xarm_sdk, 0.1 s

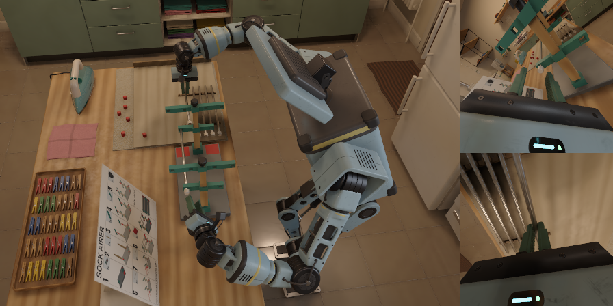R 525 -491 103, 3 1 -100, 100 4 3, 9. L 530 181 193, 19 -97 -12, -57 -1 -82, 38. Base. Camera 532 995 1384, -9 -65 -76, -99 13 2
right.set_servo_cartesian([525.3, -491.1, 103.2, 178.4, -0.6, 92.0])
right.set_gripper_position(67)
left.set_servo_cartesian([530.5, 180.8, 193.2, -98.5, -34.0, -164.1])
left.set_gripper_position(291)
base.move(0.0, 0.0, 0.0)

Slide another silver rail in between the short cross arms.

right.set_servo_cartesian([541.0, -487.0, 163.1, 176.2, -0.6, 91.8])
right.set_gripper_position(0)
left.set_servo_cartesian([511.0, 222.2, 234.1, -98.3, -34.1, -164.3])
base.move(0.0, -0.1, 0.0)
